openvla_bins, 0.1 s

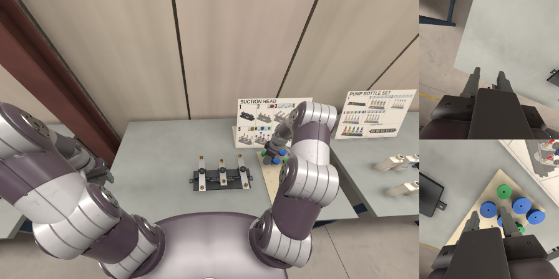R 326 107 842, 0 63 77, 64 -60 49, 49. L -430 171 625, 0 63 78, 94 -27 21, 40. Base. Camera 784, 0 -63 -78

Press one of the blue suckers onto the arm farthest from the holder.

127 132 132 128 128 128 133 128 128 128 128 128 128 109 128 128 128
